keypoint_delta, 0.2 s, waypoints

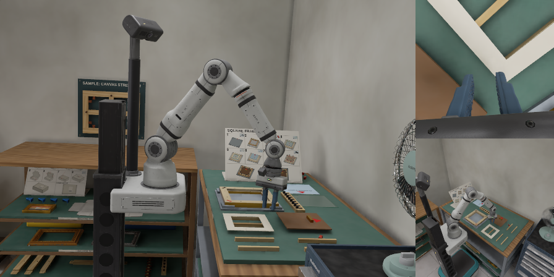R 263 487 1455, -4 100 -5, -85 -1 52, 26. Base. Camera 567, 1 16 99, 100 -5 0

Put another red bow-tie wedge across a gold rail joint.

R547502455505500505502501500 B500500500
